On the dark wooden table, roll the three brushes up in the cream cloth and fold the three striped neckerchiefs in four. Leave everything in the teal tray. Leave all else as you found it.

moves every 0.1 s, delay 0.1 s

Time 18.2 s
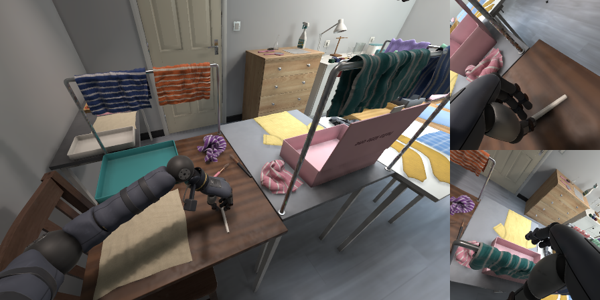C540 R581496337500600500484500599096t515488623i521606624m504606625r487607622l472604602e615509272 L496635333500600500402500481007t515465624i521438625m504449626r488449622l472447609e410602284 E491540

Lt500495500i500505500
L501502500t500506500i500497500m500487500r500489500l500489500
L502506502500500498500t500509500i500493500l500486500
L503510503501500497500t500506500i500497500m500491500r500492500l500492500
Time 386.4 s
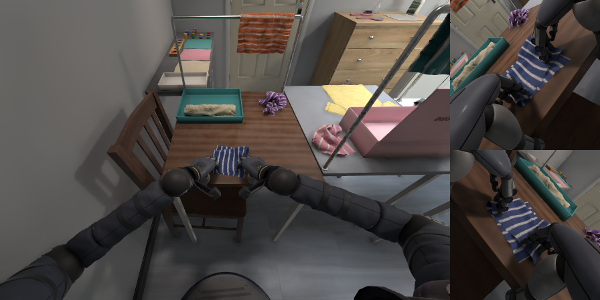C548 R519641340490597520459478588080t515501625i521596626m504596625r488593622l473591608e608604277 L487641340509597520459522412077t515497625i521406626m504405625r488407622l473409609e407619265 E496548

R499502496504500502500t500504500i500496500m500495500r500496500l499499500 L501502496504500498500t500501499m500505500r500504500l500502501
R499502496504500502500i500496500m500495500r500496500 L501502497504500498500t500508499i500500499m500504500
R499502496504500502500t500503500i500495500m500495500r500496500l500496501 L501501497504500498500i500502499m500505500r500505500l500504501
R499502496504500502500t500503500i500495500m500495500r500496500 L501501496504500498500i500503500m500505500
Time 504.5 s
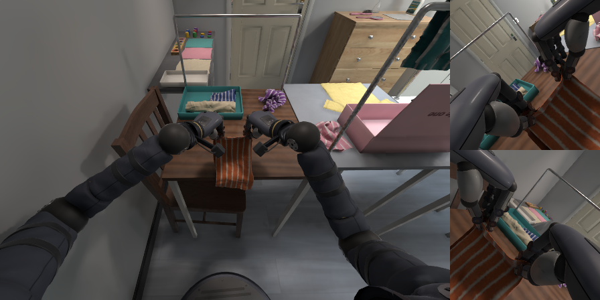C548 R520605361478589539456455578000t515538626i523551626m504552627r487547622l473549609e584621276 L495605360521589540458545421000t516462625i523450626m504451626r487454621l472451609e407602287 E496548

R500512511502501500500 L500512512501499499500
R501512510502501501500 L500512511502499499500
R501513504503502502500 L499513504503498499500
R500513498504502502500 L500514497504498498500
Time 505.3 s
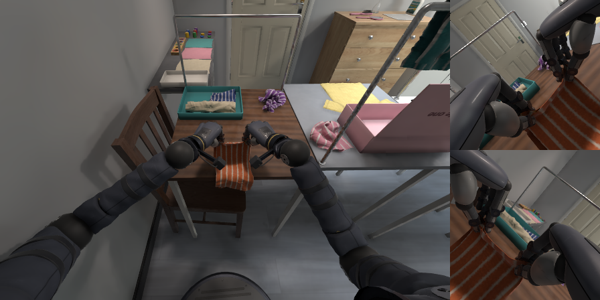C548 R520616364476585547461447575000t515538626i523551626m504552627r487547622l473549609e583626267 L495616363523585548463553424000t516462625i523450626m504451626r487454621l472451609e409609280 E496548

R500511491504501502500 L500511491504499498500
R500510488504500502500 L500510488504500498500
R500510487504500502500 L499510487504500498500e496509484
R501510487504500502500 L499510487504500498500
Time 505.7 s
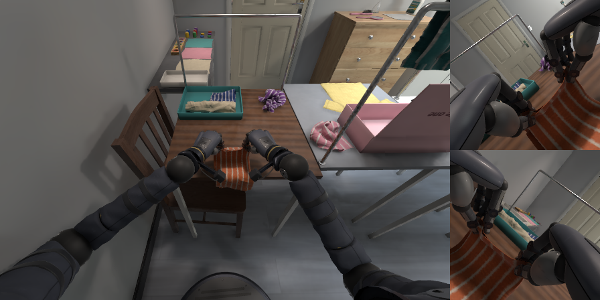C548 R520620360474581552464441572000t515538626i523551626m504552627r487547622l473549609e582629258 L495621359525581553465559427000t516462625i523450626m504451626r487454621l472451609e409615273 E496548

R500509488503500502500 L500509488504500498500
R500509488503500502500 L500509488504500499500
R500509488504500502500 L500510487503500499500
R500509488504500501500 L499509488503500498500
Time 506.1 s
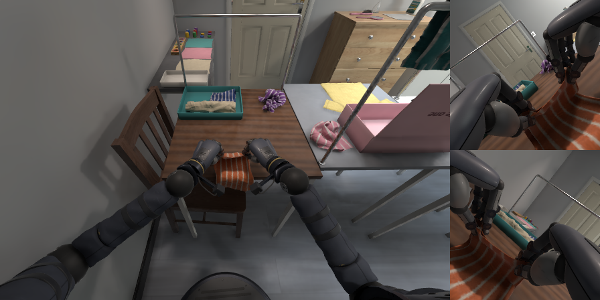C548 R520624355471577557466437569000t515538626i523551626m504552627r487547622l473549609e583631249 L495625354527577557467563430000t516462625i523450626m504451626r487454621l472451609e408619265 E496548

R500506492 L499505493
L500502498
hold
hold
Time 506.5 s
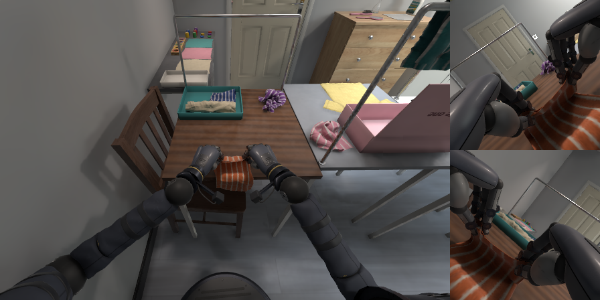C548 R520626352471575559466434567000t515538626i523551626m504552627r487547622l473549609e583631244 L495626351528576559468566432000t516462625i523450626m504451626r487454621l472451609e409622260 E496548

hold
hold
hold
hold
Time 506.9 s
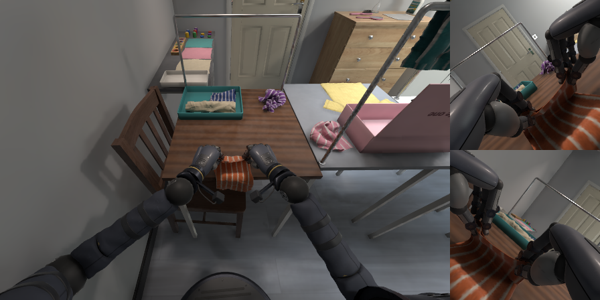C548 R520626352471576559466434567000t515538626i523551626m504552627r487547622l473549609e583631244 L495627351528576559468565432000t516462625i523450626m504451626r487454621l472451609e409622260 E496548

hold
hold
hold
hold
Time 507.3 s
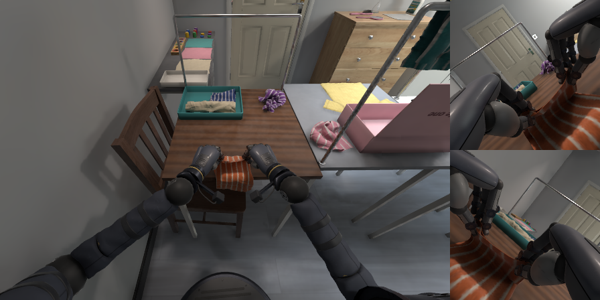C548 R520626352471576559466434567000t515538626i523551626m504552627r487547622l473549609e583631244 L495626351528576559468565432000t516462625i523450626m504451626r487454621l472451609e409622260 E496548

hold
hold
hold
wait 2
R500500508498500499500 L500500508499500501500
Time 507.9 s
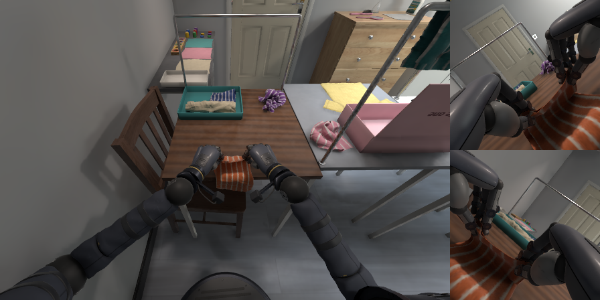C548 R520626352471576559466434567000t515538626i523551626m504552627r487547622l473549609e583631244 L495626351528576559468565432000t516462625i523450626m504451626r487454621l472451609e409622260 E496548

R500500516496500498500 L500500516497500502500
R500500521495499498500 L500499521495501502500
R500500520495499498500 L500500521495501502500
R500499519496500498500 L500499519495501503500
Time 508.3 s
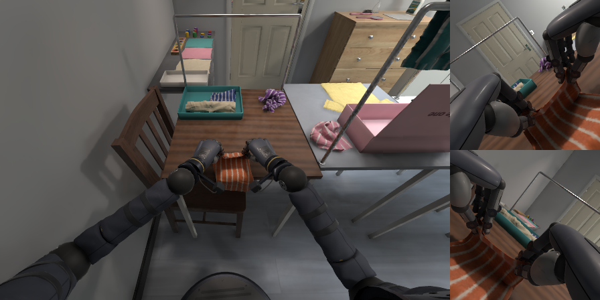C548 R520626359472579554464439571000t515538626i523551626m504552627r487547622l473549609e583630251 L495626358527579555466561429000t516462625i523450626m504451626r487454621l472451609e409619266 E496548

R500499519496500498500 L501499518495500503500
R500499520495499498500 L500499519495500502500
R500500520495499497500 L500500520495501502500
R500500519496499498500 L500500520496501502500
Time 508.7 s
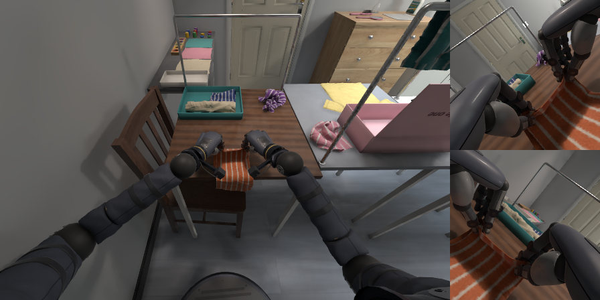C548 R520626367475584548461446574000t515538626i523551626m504552627r487547622l473549609e583627262 L495627366524584549463554425000t516462625i523450626m504451626r487454621l472451609e410614276 E496548

R500500518497500498500 L500500519497500502500
R500501518497500498500 L501501518498500501500e504488516
R499501519 L500501518498500501500e504487516
R500501519498499499500 L500500519497501501500e505488514
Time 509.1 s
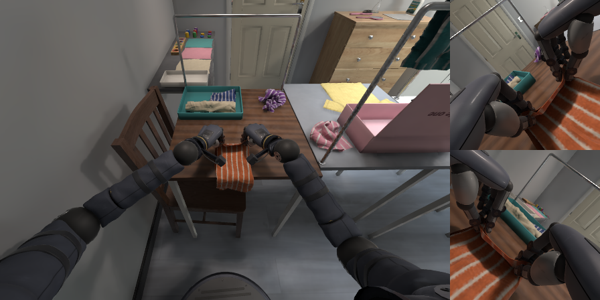C548 R520627375477587544459451577000t515538626i523551626m504552627r487547622l473549609e582624271 L495627374522587545461550422000t516462625i523450626m504451626r487454621l472451609e412608283 E496548

R500501519497499498500 L500500519497501502500e507488514
R500501519497500498500 L500501519497500502500e507488514
R500501518497500499500 L500501519497500501500
R500500518497500499500 L500501518497501501500
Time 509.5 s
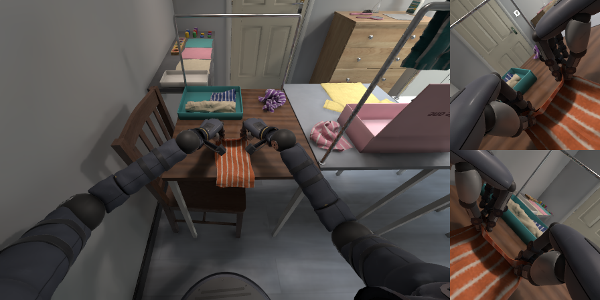C548 R520628383478589540458455578000t515538626i523551626m504552627r487547622l473549609e580620279 L495628382521589540460545420000t516462625i523450626m504451626r487454621l472451609e415603290 E496548

R500500518498500498500 L500500517498501502500
R500500511 L500500511499500501500
R500500503
hold
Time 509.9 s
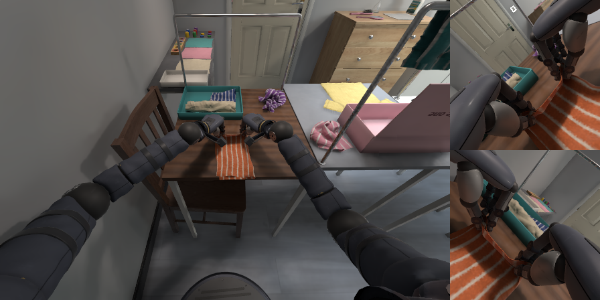C548 R520628389480591537457458580000t515538626i523551626m504552627r487547622l473549609e578617285 L495628388520591537458542420000t516462625i523450626m504451626r487454621l472451609e418598294 E496548

hold
hold
hold
hold
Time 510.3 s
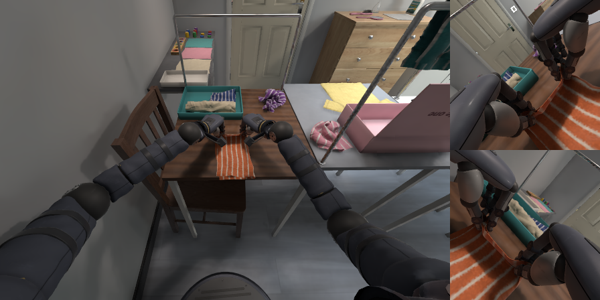C548 R520628389480590538457457579000t515538626i523551626m504552627r487547622l473549609e578617285 L495628388520590538459543420000t516462625i523450626m504451626r487454621l472451609e418599294 E496548

R500500499
hold
hold
hold
R501494494 L500494494501500500500
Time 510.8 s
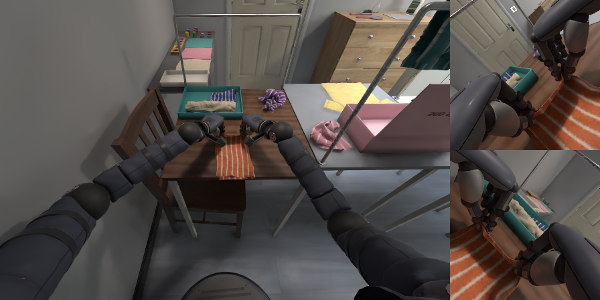C548 R520628389480590538457457579000t515538626i523551626m504552627r487547622l473549609e578617285 L495628388520590538459543420000t516462625i523450626m504451626r487454621l472451609e418599294 E496548

R501489487501500501500 L500489487
R501486484502500501500 L500486484502500499500
R501486485502500501500 L500485484502500499500
R501486485502500501500 L499486485502500499500
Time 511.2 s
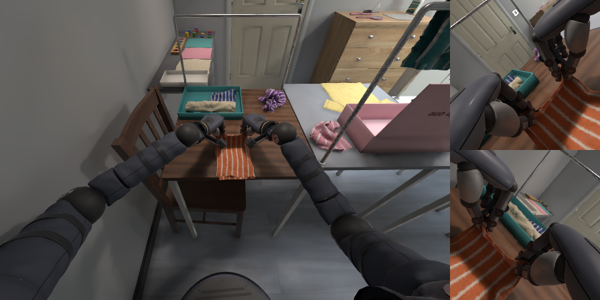C548 R520623384479589540457455579000t515538626i523551626m504552627r487547622l473549609e580618283 L496623383520589540459545421000t516462625i523450626m504451626r487454621l472451609e415600293 E496548

R500487485502500501500 L500487485502500499500
R500491484502500502500 L500491484502500499500
R501495484502500502500 L500495484502500498500
R501498483502500501500 L501498484503499498500
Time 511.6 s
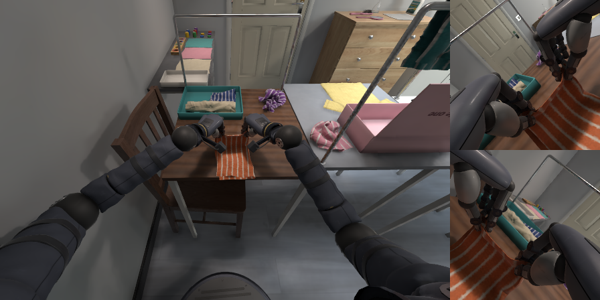C548 R520619377477588542459452577000t515538626i523551626m504552627r487547622l473549609e582620279 L496619376522588543460548422000t516462625i523450626m504451626r487454621l472451609e412602289 E496548

R501498483503500501500 L501499483503499499500
R501498483503501501500 L500498483502500499500
R501498483502501501500 L500497483502500499500e493505490
R500498483502500501500e500507483 L500498483503499499500e494506490
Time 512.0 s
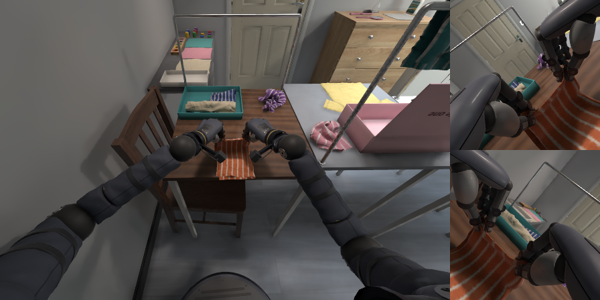C548 R520618370476585546460448576000t515538626i523551626m504552627r487547622l473549609e584623272 L496618369523586546461552424000t516462625i523450626m504451626r487454621l472451609e410606284 E496548

R501499483503500502500 L500499483503499499500e496508489
R501502484503501502500 L500503484503500498500
R501506485504501502500 L500506485504500498500
R500508486504500502500 L500508486504499498500
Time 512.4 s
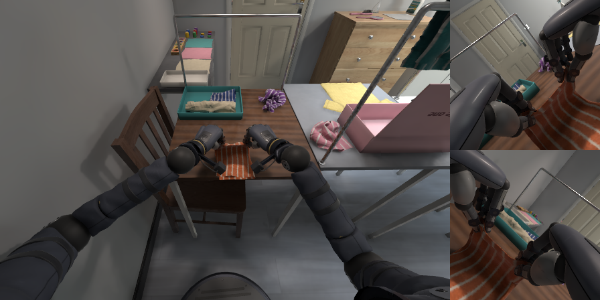C548 R521618363474583550462444573000t515538626i523551626m504552627r487547622l473549609e584626264 L496618362525583550463556426000t516462625i523450626m504451626r487454621l472451609e408610279 E496548

R501508486504500502500 L501508486504499498500
R501508486504501502500 L501509486504500498500
R501509486504501502500 L500508485504500498500
R500508485504500502500 L499508485504499498500
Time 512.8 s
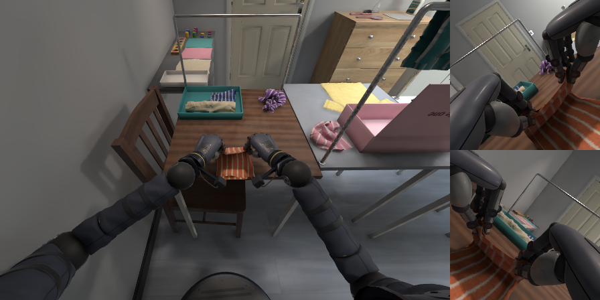C548 R521621357472579555464438570000t515538626i523551626m504552627r487547622l473549609e585629254 L496622356527579556466562429000t516462625i523450626m504451626r487454621l472451609e408616271 E496548

R501509486504500502500 L500509486504499498500
R501509488503501502500 L501509488504500499500
R501509490503501502500 L500509490503500499500
R500509491503500501500 L500509491503500498500
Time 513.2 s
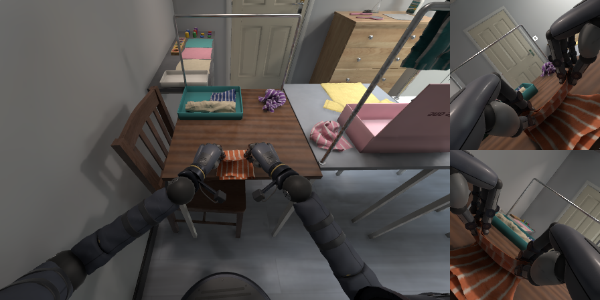C548 R521625352470575559467433567000t515538626i523551626m504552627r487547622l473549609e585631244 L496625351528575560468567433000t516462625i523450626m504451626r487454621l472451609e408621263 E496548

R500510491503500501500 L500510491503500498500
R501510491503500501500 L500510491503500499500
R501509492502500501500 L500509492503500499500
R500505495501500501500 L500505495
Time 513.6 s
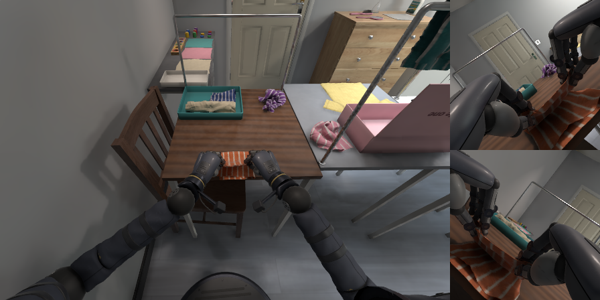C548 R521629348469571563468430564000t515538626i523551626m504552626r487547622l473549609e584631237 L496629347530571563469570436000t516462625i523450626m504451626r487454621l472451609e409625255 E496548

R500502498
hold
hold
hold
R501502498501500500500 L501503498e500500499
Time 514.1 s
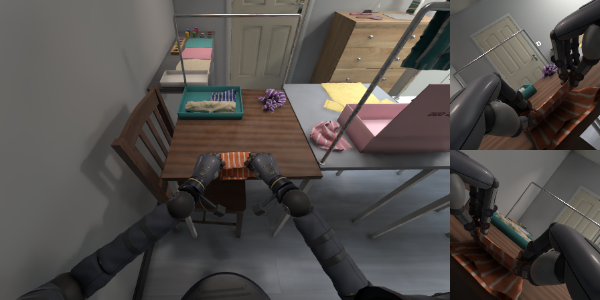C548 R522630347468571563469429564000t515538626i523551626m504552626r487547622l473549609e584631235 L496630346530571564470571436000t516462625i523450626m504451626r487454621l472451609e410626252 E496548

R501504497 L502505496501500500500e501502496
R502505496501500501500 L502506495
R502506496501500501500 L502505496501500499500
R502506495 L501505496
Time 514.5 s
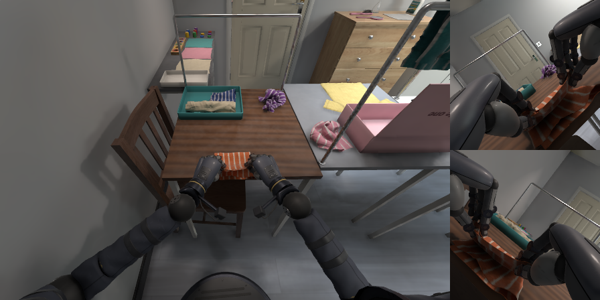C548 R522631346468570564469428563000t515538626i523551626m504552626r487547622l473549609e585631233 L497632345530570565470571437000t516462625i523450626m504451626r487454621l472451609e411626251 E496548

R502506495501500500500 L501506495501500499500
R502505496 L501505496
R501505496501500501500 L501505496501500500500
Rt501514495i498493497m500497497r500503500l499502500 L502502498t501486495i498507497m500502498r500497501l500498500
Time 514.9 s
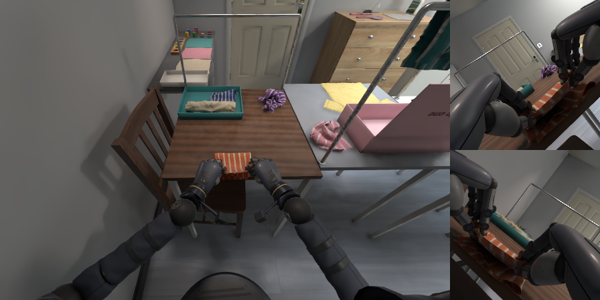C548 R523634344468569565469428562000t515538626i523551626m504552626r487547622l473549609e585630230 L497634343531569565471573438000t516462625i523450626m504451626r487454621l472451609e412628247 E496548

R500500500500500500500t500508497i498498498m500500498r500505500l499505500 Lt500493498i498501499m500498499r500495501l500495500
R499498501t500497499i499509501m500507499r500511500l499513501 L501499501499500500500t500503499i499490501m500490500r500492500l500490500
R499498501499500499500t500500499i499503499m500502499r500507500l501505500 L501498501t500500499i499496499m500494500l500495500
R499498501t500492499i499509499m500508500r500510500l500507500 Lt500508499i499489499m500489500r501492499l500491500
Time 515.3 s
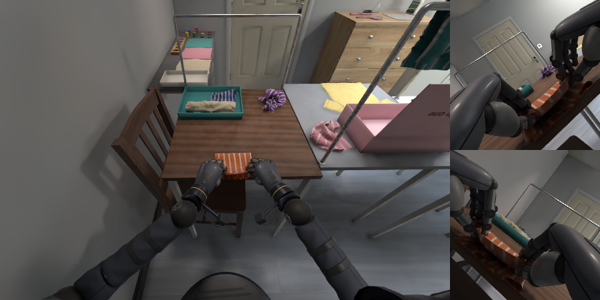C548 R523634344467568565470427561000t515539625i521554626m504554625r487552622l472555610e585630229 L498634343531569566471573438000t515461625i521447626m504448625r487449622l472446609e413629246 E496548

R499498500499500499500t500496500i500503499m500503500r500504500l501503499 L500498500499500501500t500504500i500497499m500496500r500494500l500495500
R500499498496499498500t500492500i500508500m500508500r500508500l500509500 L500498500496500502500t500508500i500492500m500493500r500490500l500493500
R502499498492499497500t500496500i500504500m500504500r500504500l500506500 L499498499493500503500i500496500r500493501l500494500
R503499498491499496500t500493500i500507500m500507500r500507500l500508500 L499500497491501504500t500507500i500494500m500494500r500492500l500492500
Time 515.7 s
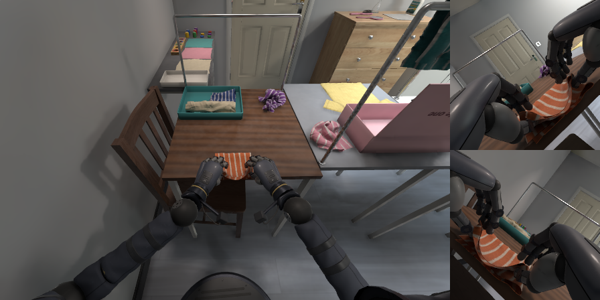C548 R523634344469571563468430563013t515533624i521561625m504561625r487561622l473562609e586630231 L498634343530571564470570436013t515467624i521439625m504439625r487440621l472438609e412627249 E496548

R503499497491500495500t500497500i500503500m500503500r500503500l500503500 L498500497491501505500t500504500r500496500l500495500
R502500496491500495500t500493500i500506500m500506500r500507500l500506500 L499499497491501505500t500506500i500494500m500494500r500494500l500494500
R503500497491499495500t500496500i500503500m500504500r500504500l500503500 L499500497491500504500t500504500i500496500m500496500r500497500
R503499497491499496500t500493500i500507500m500507500r500507500l500507500 L499500497491500504500t500506500i500494500m500494500r500494500l500494500
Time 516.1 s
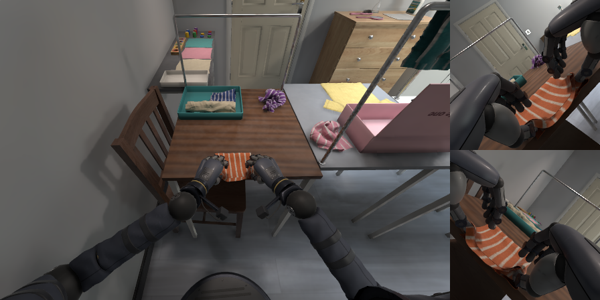C548 R524634342473581552463441572025t515527624i521567625m504567625r487567622l473569609e588629235 L497634341526581553464559428026t515474624i521433625m504433625r487432621l473430609e408623257 E496548

R503499497492500496500 L499500497492501504500r500496500
R502500498495500497500 L499499499495501503500
hold
hold
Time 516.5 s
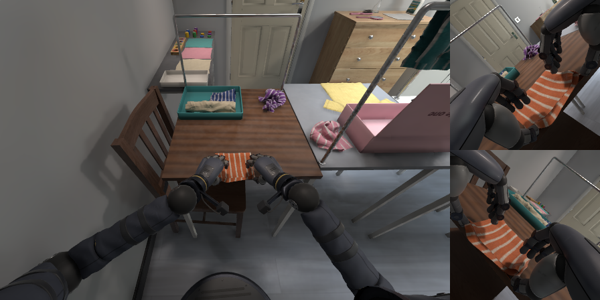C548 R525634340478588543460452578038t515521624i521574625m504574625r487574622l473576609e590628239 L497634340522587544461549422037t515479624i521427625m504427625r487426621l473425609e407620262 E496548

hold
R501501500498500499500t500495500i500504500m500504500r500504500l500504500 L500501499498499501500t500505500i500496500m500496500r500496500l500496500
R502502500495500498500t500496500 L501502499495499502500
R503503500494500497500t500492500i500508500m500508500r500508500l500508500 L501503499494499502500t500508500i500492500m500492500r500492500l500493500
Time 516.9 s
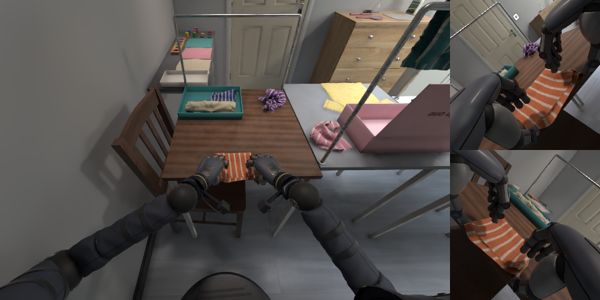C548 R526634340479589541459454579043t515518624i521576625m504576625r487576622l473578610e591628240 L497634340520588542461547421042t515481624i521425625m504425625r487424621l473422610e407620263 E496548

R503503499495500497500t500497500i500503500m500503500r500503500l500503500 L501503499495498502500t500503500i500497500m500496500r500496500l500496500
R502503499495500497500t500491500i500509500m500509500r500509500l500506500 L500503499495498503500t500508500i500492500m500492500r500492500l500495500
R502503499495500498500t500497500i500503500m500503500r500503500l500502500 L500503499495499503500t500503500i500497500m500497500r500497500
R502505500498500499500t500493500i500506500m500506500r500507500l500506499 L500505500498499501500t500506500i500494500m500494500r500494500l500495500e500498503
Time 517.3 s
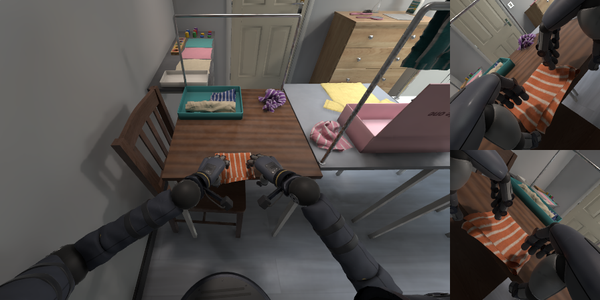C548 R527636340483593533457462582058t514511624i521584625m504584625r487584622l473586610e591628244 L497636339516592535461539416056t515489624i521418625m504417625r487417622l473416610e409620266 E496548

R501506502502500501500t501497500i500502500m500502500r500502500l500503499 L500507502502499499500t500503500i500498500m500498500r500498500
R500507502503500502500t501495500i500504500m500504500r500504500l500505499 L499507503504500498500t500504500i500496500m500496500r500496500l500496499
R500508502503500502500i500503500m500503500 L499507503504500498500
R501508502504500502500t500497500i500503500m500503500r500503500 L500507503504500498500t500503500i500497500l500498499
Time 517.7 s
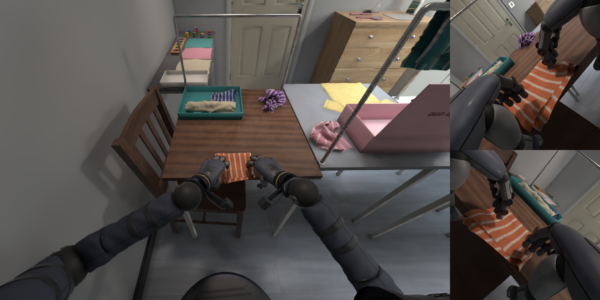C548 R527639341481592535458460582067t515506624i521588625m504588625r487588622l473591608e592628243 L497639340517591538462541417065t515493624i521413625m504413625r487413622l473411609e409620265 E496548

R501507503504500501500t500501500i500499500m500499500r501499500l500498501 L500507502503500498500t500499500i500501500m500501500r500501500l500501500
R500505503 L500505502502500499500
R499502503t500504500i500496500m500496500r500497500l500496501 L500503502t500496500i500504500m500504500r500504500l500504501
R498501503t500504500m500499500r500494500l500494500 L501502503t501495500m500501500
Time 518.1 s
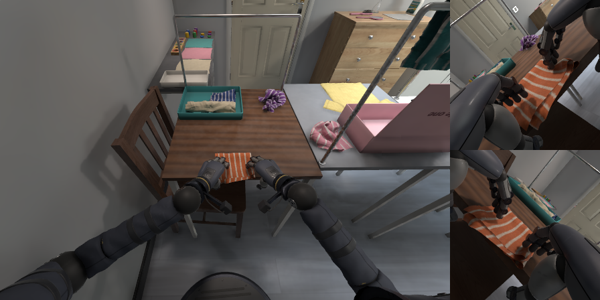C548 R527641342480590539458457580067t515506624i521588625m504588625r488588622l473590609e592628240 L497641341519589541463545419065t515493624i521413625m504413625r487413622l473411609e409621262 E496548

R498502502i500496500m500497500r500498500l500498500 L501501503t500496500i500504500m500503500r500503500l500504500
R499502502i500498500m500499500r500494500l500496500 L501501503t500497500i500502500m500501500r500503500
R499501502t500507500i500496500m500497500r500495500l500496500 L501501502t500493500i500505500m500503500r500505500l500504500
R499501503t500504500i500496500m500495500r500496500l500497500 L502502502t500496500m500505500
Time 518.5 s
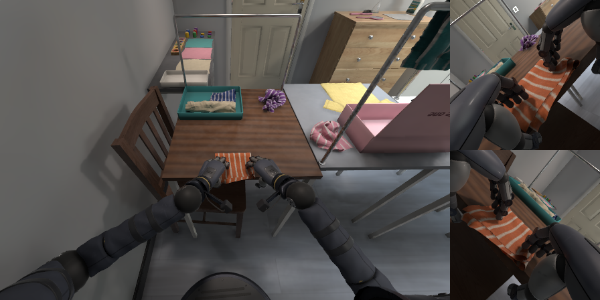C548 R527642343480590539458457580061t515509624i521584625m504585625r488583622l473584609e591628241 L497642343519589541463545419057t515488624i521417625m504416625r487417622l473416609e410621263 E496548

R499501502t500504500i500495500r500496500l500497500 Lt500496500i500505500m500505500r500505500l500505500
R499500500502500501500t500504500i500495500m500495500 L501501500502500499500t500498500i500504500m500505500r500504500
R499500498503500502500i500495500m500495500r500495500l500496500 L500500498503500499500i500501500m500501500r500505500l500505500
R499500496503500502500t500504500i500495500m500495500l500496500 L501500496504500499500t500493500i500503500m500502500r500504500
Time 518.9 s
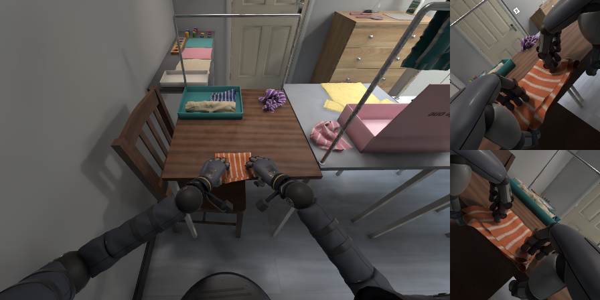C548 R526642343479589540459455579049t515515624i521578625m504580625r488578622l473580609e590628241 L498642343519588543464547419047t515484624i521423625m504421625r487423622l473421609e410622262 E496548

R499500496504500502500t499504500i500495500m500495500r500495499 L501500496504500498500t501487498i500506499m500503499r500503500l500503500
R498499497504500502500t499504500i500496500m500495500l500496500 L501500496504500498500t501486498i500508499m500504499r500503500l500503500
R498499497504500502500t500504500i500495500m500495500r500495500l500496500 L501499497504500498500t501488497i500507499m500505499r500504500l500504500
R499500496504500502500t500504500i500496500m500495500l500496500 L501499497504500498500i500506500m500505500r500505500l499504500
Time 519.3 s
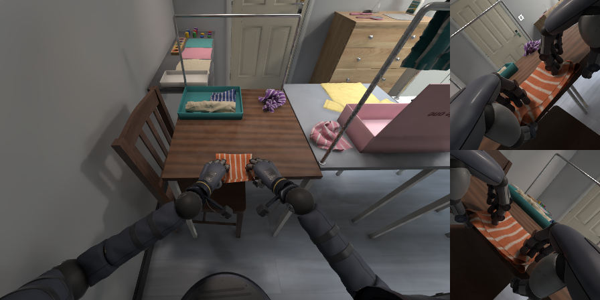C548 R525642342477586545460449577039t515520625i521572625m504574625r488573621l473576609e590629237 L498642341521585548465552422029t516471623i521429624m504425624r487427622l473425609e410624258 E496548

R499500496503500502500t500505500i500496500m500495500r500496500l499496500 L501499497504500498500t500495499i500505500m500505500r500504500l499504500
R499499497t500505500i500496500m500495500r500496500l499496500 L501499497t500496500i500504500m500504500r500504500l500504500
R499498498t500505500i500495500m500495500r500495500l500496500 L501499498i500504500m500504500r500503500l500504500
R499499499t500505500m500496500l500495500 L501499498t500496500i500504500m500504500r500504500l500504500
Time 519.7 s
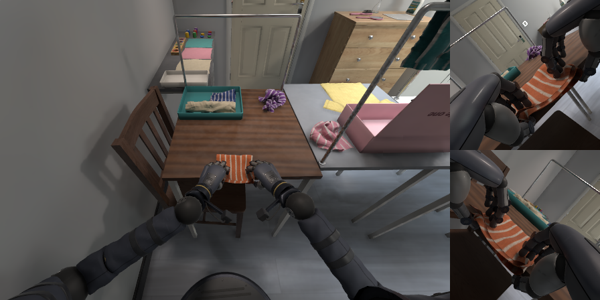C548 R525642341475584548461446575028t515525625i521567625m504568625r488568622l472571609e590629234 L499642341523583551466556425016t516464621i521435624m504430624r487432622l472430609e411625255 E496548

R499499499i500499500m500499500r500494500l500493500 L501499498t500496500m500504500r500504500l500504500
R499498498t501508498i500496499m500497499r500494500l500493500 L501498498t500496499i500504499m500504500r500504500l500504500
R499498498t501512496i500493498m500496498l500495500 L501499498t500496499i500504499m500503500r500504500l500504500
R499499499t501512497m500496499 Lt500496499i500504499m500503499r500503500l500503500
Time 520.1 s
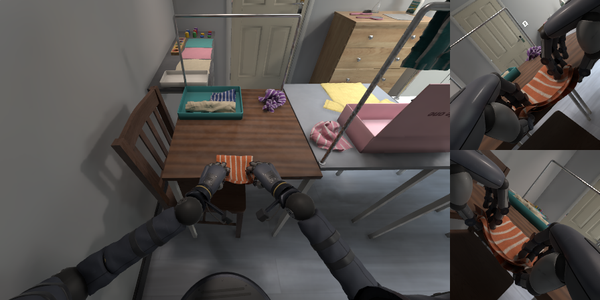C548 R525641340475584548461446575017t516532624i521563625m504564625r488561622l472563609e589629234 L499641340523583551466556425008t516460621i521439624m504435624r487437622l472435609e411625255 E496548

Rt500507498r500499500 Ll500502500
Ri500498500m500498500r500499500l500499500 Li500503500m500502500r500502500l500502500
Rt500503500i500497500m500498500r500498500l500498500 Li499504499m500502500
Rm500498500 L500500500t500497499m500502500r500502500
R500500500t500503499i500496499m500498500r500498500l500498500 L500499500499500501500i500504499m500502500l500501500
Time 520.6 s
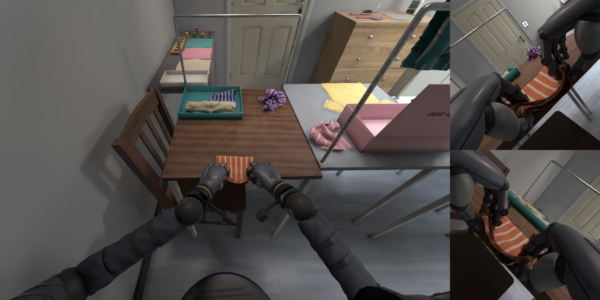C548 R524641340475584548461446575005t516540622i521559624m504560624r488558622l472560609e589629234 L499641340523583551466556425004t516458621i521440624m504438624r487441622l472439609e411625255 E496548

R499499499499500499500t500504499i500495499m500497500r500497500l500497500 L500498500498500501500i500504499l500501500
R499498500498500499500t500504499 L501498500497500501500r500501500
R499498500498500499500i499495499m500497499 L501498500497500502500i500504499m500502499l500501500
R499498500498500499500t500505498i499495498m500497499r500499500l500499500 L501497499497500502500t500496499
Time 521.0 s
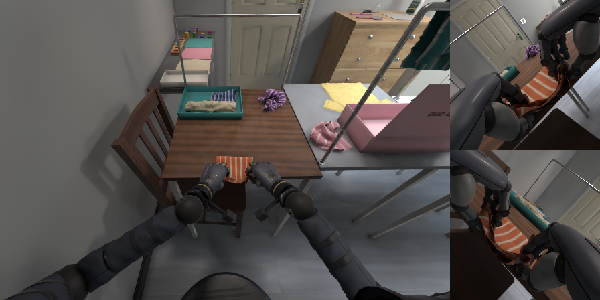C548 R524640340476585547461448576003t516541622i521558625m504559625r488555622l472557609e589629234 L500640339522585549465553423003t516458621i521442624m504438625r487442622l473440609e411625256 E496548

R499498500498500499500i499494498m500497499r500499500l500499500 L501497499497500501500l500501500
R499498499 Lm500502500r500501500
Ri500495499r500499500l500499500 L500500500499500500500i500504499l500501500
L500500500t500496499
